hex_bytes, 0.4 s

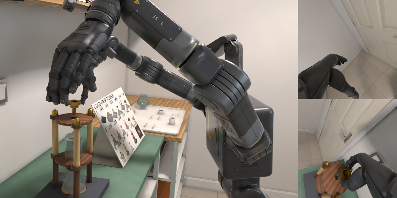R -231 253 977, -2 100 0, -87 -2 -49, 36, tips 15 19 124, 23 71 126, 6 69 125, -10 43 56, -22 42 51. L -137 131 586, 0 100 0, 44 0 90, 96, tips 15 12 123, 21 -106 124, 4 -106 125, -13 -107 122, -28 -104 102. Base. Camera 597, 1 23 97, 100 -6 0

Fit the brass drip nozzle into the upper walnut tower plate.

8167FB860800800800C66800800800800800800800800800800800800800800800800800800800800800000800800800800800800800800800800800800800800800800800800
